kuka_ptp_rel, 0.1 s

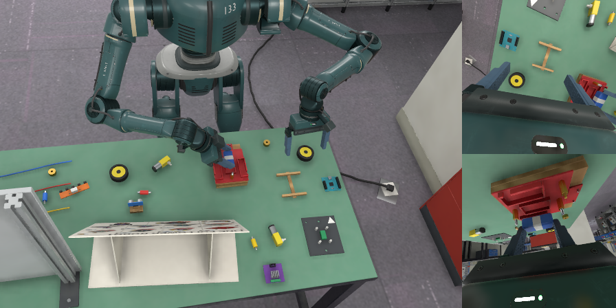R joints 37 23 -52 104 -112 72 147, 405 40 87, 0 68 -74, -100 0 1, 55. L joints 62 63 -64 122 -116 88 60, 442 272 155, 31 4 -95, 9 -100 -1, 110. Torso joints 451. Base. Camera 1108 -184 1194, -53 17 -83, 17 98 9

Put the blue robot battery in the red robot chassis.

R: PTP_REL {A1 -0.42, A2 -0.34, A3 -0.36, A4 -0.79, A5 -0.43, A6 -0.66, A7 -0.56}
R: GRIP(44.9)
